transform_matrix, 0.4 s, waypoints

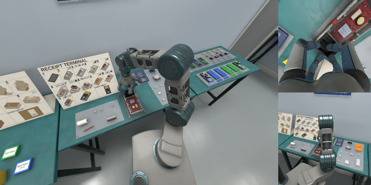R 467 213 57, -1 0 -100, -33 94 0, 45, tips 0 -31 157, 21 0 153, 0 33 157, -20 0 153. Base. Camera 13 159 637, 59 -4 -81, -6 -100 0
matrix: -0.943 -0.333 -0.005 0.467 -0.333 0.943 0.001 0.213 0.005 0.003 -1.000 0.057; gripper: 0.045; thumb: 0.000 -0.031 0.157; index: 0.021 0.000 0.153; middle: 0.000 0.033 0.157; ring: -0.020 0.000 0.153
base: 0.000 0.000 0.000

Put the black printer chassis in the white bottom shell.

matrix: -0.946 -0.324 0.004 0.467 -0.324 0.946 0.000 0.213 -0.004 -0.001 -1.000 0.057; gripper: 0.056; thumb: 0.000 -0.037 0.157; index: 0.037 0.000 0.157; middle: 0.000 0.038 0.157; ring: -0.037 0.000 0.157
